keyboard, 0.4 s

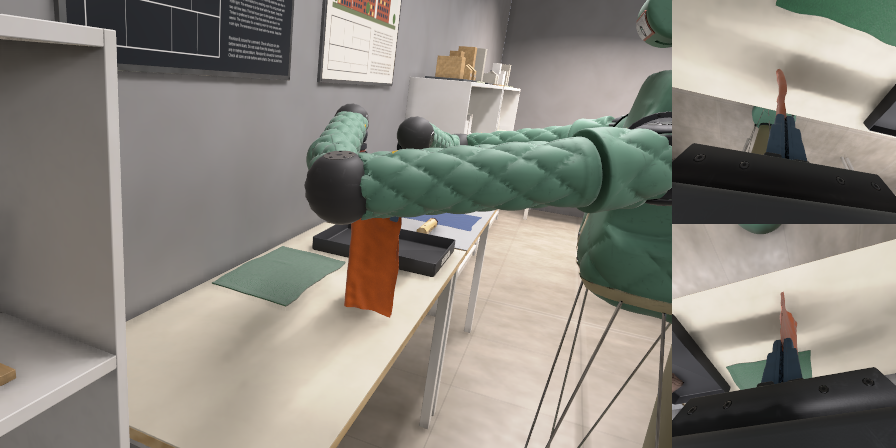R 178 326 1244, -11 99 5, -41 0 -91, 2. L 80 310 1287, 16 99 -6, 39 0 92, 2. Base. Camera 618, 2 28 96, 100 -8 0

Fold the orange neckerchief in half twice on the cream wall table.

R> x2 L> x2
